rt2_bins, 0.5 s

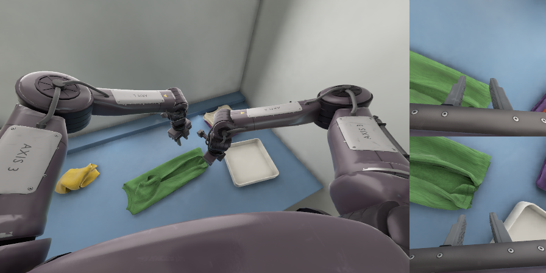R 428 -95 92, 19 5 -98, 67 -74 9, 40. L 554 38 95, 3 1 -100, 68 -74 2, 40. Base. Camera 130 -12 688, 59 -9 -81, -16 -99 0

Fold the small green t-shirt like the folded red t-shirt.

0 126 151 116 139 134 69 162 118 98 115 124 137 68 161 128 128 128
